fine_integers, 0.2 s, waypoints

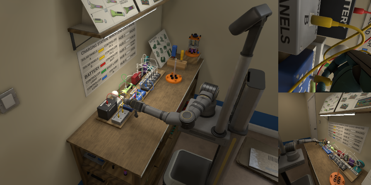R 579 112 78, 22 -77 -59, 97 16 16, 2, tips 14 27 91, 16 46 91, 5 38 53. Base. Camera 9 1081 1002, 36 -72 -60, -89 -45 0
57874,11191,7850,15378,16767,-5956,228,1392,2696,9108,1580,4596,9138,539,3772,5288,0,0,0

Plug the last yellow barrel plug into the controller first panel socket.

57910,11152,7682,15408,16768,-5993,0,1550,3457,8782,1674,4073,8858,540,3765,5290,-2,-13,1
